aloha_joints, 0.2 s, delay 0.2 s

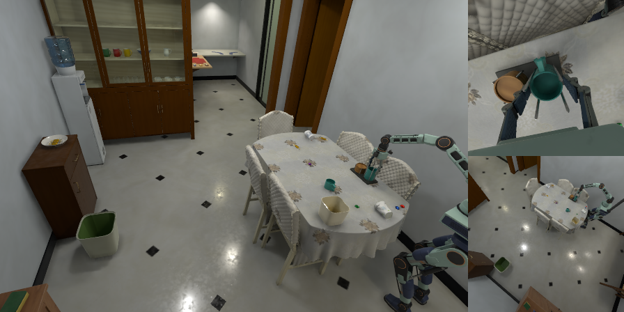R joints 14 61 30 61 -29 64 116, 676 11 886, 0 1 -100, -98 18 0, 82. Torso joints 367. Base. Camera -237 1845 2031, 73 -41 -55, -45 -89 6
[0.244, 1.068, 0.532, 1.067, -0.505, 1.124, 2.018, 0.59, 0.367, 0.000, 0.000, 0.000]

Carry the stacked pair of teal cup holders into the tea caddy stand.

[0.208, 0.989, 0.540, 1.001, -0.478, 1.263, 1.960, 0.59, 0.367, 0.000, 0.000, 0.000]
